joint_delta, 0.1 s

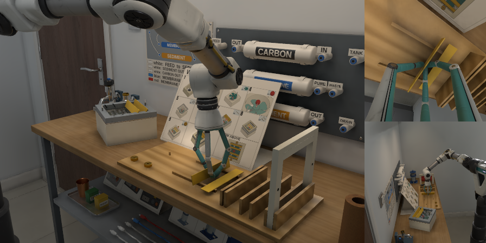R joints 40 97 -75 89 -91 57 -76, 292 -645 26, -5 -11 -99, -33 -94 12, 1, tips 0 -10 197, 5 3 196, -4 2 197. Torso joints 479. Base. Camera -600 -951 513, 86 39 -32, 41 -91 -1

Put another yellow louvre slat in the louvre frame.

R502505504506500506502501t500500499i500499500m500500499 B500500500
